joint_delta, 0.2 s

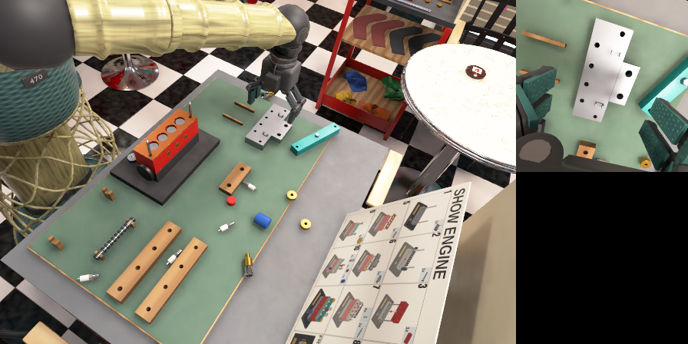R joints 115 -9 66 78 123 71 -18, 672 336 102, -1 -1 -100, 100 7 -1, 108. Torso joints 559. Base. Camera 970 -282 724, -27 54 -80, 82 56 10

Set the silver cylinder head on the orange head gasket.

R480488485493483476504500 B500500500
